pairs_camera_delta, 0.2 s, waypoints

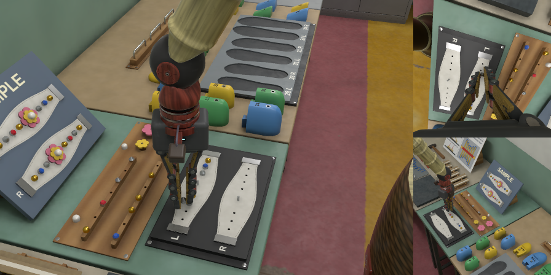R -43 105 825, 0 79 62, -100 2 -2, 9. Camera 651, 0 -79 -62

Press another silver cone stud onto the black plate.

position x=+5 y=+2 z=+0 rotation rx=-0.1 ry=+0.0 rz=-0.1 grip=-9
